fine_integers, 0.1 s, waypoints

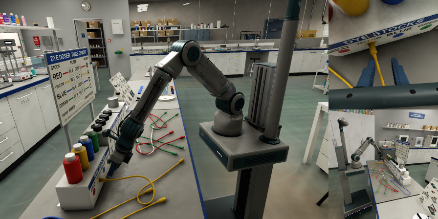R 657 138 87, 42 -18 -89, -41 -91 0, 31. Base. Camera 581 835 599, -20 -91 -35, -97 22 -3
65736,13803,8699,29017,-6165,7039,3069,0,0,0

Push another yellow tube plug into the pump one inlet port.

61192,12676,8832,27246,-10124,6622,3069,17,0,-9
